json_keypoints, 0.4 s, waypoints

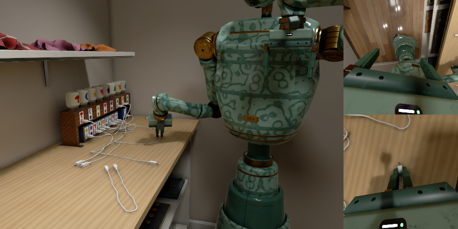R 111 -465 17, -37 -33 -87, -66 75 0, 11. L 295 141 359, 0 0 -100, 0 -100 0, 110. Base. Camera 1132 300 412, -81 -55 -22, -56 83 0
{"right": {"points": [155.4, -425.7, 121.0, 121.1, -476.5, 16.6, 100.6, -453.2, 16.7]}, "left": {"points": [294.8, 141.1, 478.6, 294.8, 76.1, 358.6, 294.6, 206.1, 358.6]}, "base": [0.0, 0.0, 0.000]}

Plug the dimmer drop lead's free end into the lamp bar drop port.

{"right": {"points": [155.9, -425.1, 130.6, 117.5, -472.3, 26.7, 104.2, -457.3, 26.7]}, "left": {"points": [294.6, 140.7, 479.1, 294.6, 75.7, 359.1, 294.4, 205.7, 359.2]}, "base": [0.1, 0.2, 0.000]}
